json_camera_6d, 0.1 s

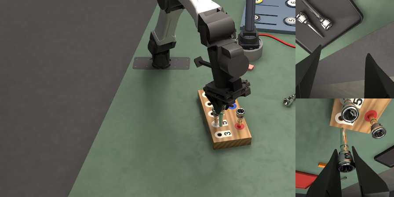R 200 26 1346, 24 86 44, 82 -43 38, 24. L 623 -3 1379, -12 92 37, 93 -3 37, 75. Camera 1068, -7 -74 -67
{"right": {"position": [0.200, 0.026, 1.346], "rotation": [-0.520, -0.268, 0.811, 0.819, -0.426, 0.385], "gripper": 0.024}, "left": {"position": [0.623, -0.003, 1.379], "rotation": [-0.354, -0.382, 0.854, 0.928, -0.030, 0.372], "gripper": 0.075}}

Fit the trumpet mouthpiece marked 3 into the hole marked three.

{"right": {"position": [0.200, 0.038, 1.357], "rotation": [-0.524, -0.270, 0.808, 0.817, -0.428, 0.387], "gripper": 0.014}, "left": {"position": [0.623, -0.003, 1.379], "rotation": [-0.354, -0.382, 0.854, 0.928, -0.029, 0.372], "gripper": 0.075}}
